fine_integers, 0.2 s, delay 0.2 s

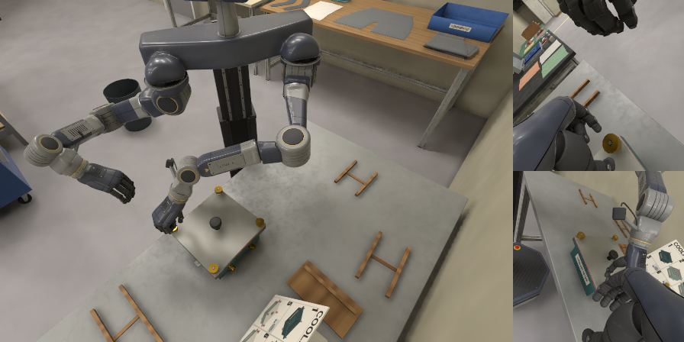R 267 -435 242, 0 -1 -100, 26 97 -1, 40, tips 15 19 124, 21 74 126, 4 74 125, -13 75 122, -28 76 109. L 365 -303 146, 0 0 -100, -40 92 0, 24, tips 15 -19 125, 15 -74 126, 6 -44 74, -10 -40 66, -22 -39 60. Base. Camera 857 -85 916, -64 10 -76, 22 97 -5
26656,-43487,24190,-4147,-31138,94,3972,1503,1921,12438,2133,7423,12564,429,7363,12539,-1302,7466,12205,-2756,7614,10932,36520,-30348,14628,-6433,30729,47,2444,1513,-1946,12471,1523,-7429,12554,612,-4351,7403,-1021,-4047,6602,-2151,-3863,5992,0,0,0

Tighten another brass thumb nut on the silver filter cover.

26660,-43503,24180,-4149,-31140,83,3977,1515,1899,12439,2128,7369,12560,432,7349,12533,-1299,7472,12201,-2797,7657,10926,36573,-30427,12804,-6319,30767,72,2407,1506,-1970,12470,1513,-7437,12554,587,-4343,7337,-1026,-4052,6591,-2123,-3860,6000,-2,6,2
